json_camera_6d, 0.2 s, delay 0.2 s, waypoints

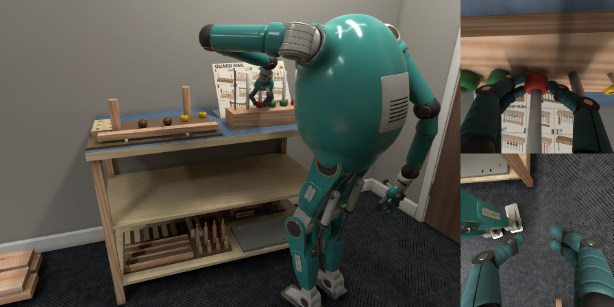R 740 274 1522, -27 82 50, 90 4 43, 39, tips 0 -29 145, 12 28 147, -12 28 147. L 145 -247 1524, -9 62 78, -98 9 -18, 32, tips 0 24 145, 12 -24 147, -12 -25 146. Base. Camera 1237, -1 -93 -37
{"right": {"position": [0.740, 0.274, 1.522], "rotation": [-0.332, -0.567, 0.754, 0.902, 0.042, 0.429], "gripper": 0.039, "thumb": [0.000, -0.029, 0.145], "index": [0.012, 0.028, 0.147], "middle": [-0.012, 0.028, 0.147]}, "left": {"position": [0.145, -0.247, 1.524], "rotation": [0.179, 0.781, -0.598, -0.979, 0.085, -0.182], "gripper": 0.032, "thumb": [0.000, 0.024, 0.145], "index": [0.012, -0.024, 0.147], "middle": [-0.012, -0.025, 0.146]}, "base": [0.000, 0.000, 0.000]}

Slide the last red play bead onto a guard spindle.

{"right": {"position": [0.741, 0.275, 1.522], "rotation": [-0.331, -0.569, 0.753, 0.902, 0.043, 0.429], "gripper": 0.039, "thumb": [0.000, -0.029, 0.145], "index": [0.012, 0.028, 0.146], "middle": [-0.012, 0.028, 0.146]}, "left": {"position": [0.144, -0.244, 1.525], "rotation": [0.180, 0.783, -0.596, -0.980, 0.086, -0.182], "gripper": 0.017, "thumb": [0.000, 0.018, 0.144], "index": [0.012, -0.020, 0.146], "middle": [-0.012, -0.018, 0.145]}, "base": [0.000, -0.001, 0.001]}
